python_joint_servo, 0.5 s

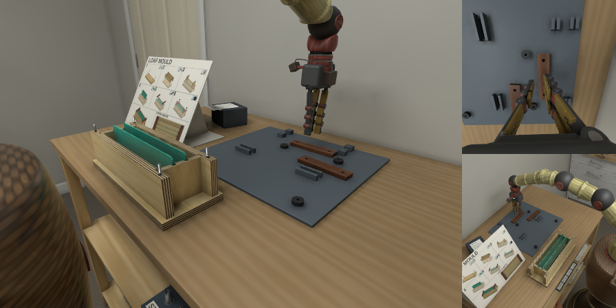R joints 0 59 15 43 1 63 86, 841 -2 84, -1 1 -100, 100 6 -1, 22. Torso joints 309. Base. Camera 179 -410 325, 59 70 -40, 76 -65 -1
arm.servo_j([0.007, 1.022, 0.267, 0.752, 0.013, 1.103, 1.502])
arm.gripper.move(0.022)
torso.move(0.309)
base.move(0.000, 0.000, 0.000)

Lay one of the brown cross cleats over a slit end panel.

arm.servo_j([0.009, 1.083, 0.232, 0.689, 0.005, 1.125, 1.504])
